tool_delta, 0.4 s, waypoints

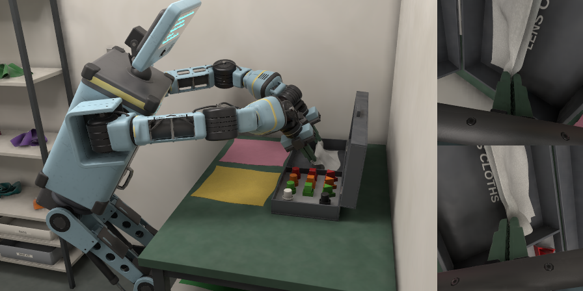R 297 649 1449, 53 85 4, 83 -50 -26, 2. L 353 649 1633, 53 85 5, -83 50 26, 2. Base. Camera 718, -2 37 93, 100 5 0

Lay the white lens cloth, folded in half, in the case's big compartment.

R500478507509499502498 L501523506491501502498 B500500500
